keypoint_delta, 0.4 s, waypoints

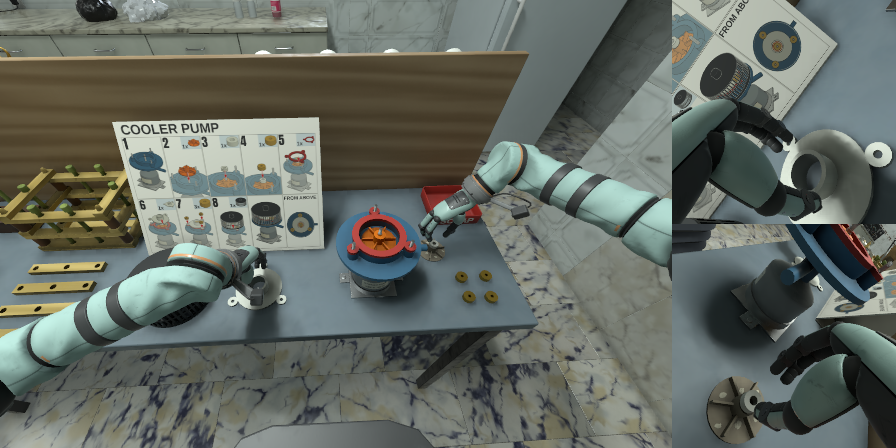R 235 486 388, -1 100 -2, -99 -1 -15, 28, tips 13 19 104, 20 59 105, 6 60 105. L -166 504 285, 0 100 0, -13 0 -99, 51, tips 13 -8 105, 20 -71 105, 5 -71 105. Base. Head -2 41. Camera 551, 0 76 65, 100 -1 0

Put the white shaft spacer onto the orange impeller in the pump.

R501520500505501503497501501t500501500i500499500m500499500 L500500500500500504499500495t500500500i500500500m500500500 B500500500
